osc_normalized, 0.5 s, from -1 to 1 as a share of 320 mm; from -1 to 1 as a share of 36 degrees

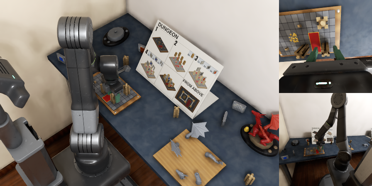R 321 182 59, 0 0 -100, -1 -100 0, 52. Base. Camera -191 -606 1271, 40 47 -79, 75 -66 -1

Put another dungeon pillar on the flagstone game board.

[0.028, -0.119, 0.190, -0.002, 0.000, -0.028, 0.05, 0.000, 0.000, 0.000]
